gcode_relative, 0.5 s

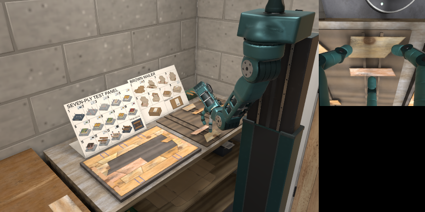R -172 -348 80, 0 0 -100, 85 -53 0, 80, tips 0 -48 153, 42 24 153, -42 24 152. Base. Camera 976 400 867, -63 -64 -44, -70 71 -3

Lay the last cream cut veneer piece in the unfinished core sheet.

G91 G1 X0.4 Y13.0 Z-27.3
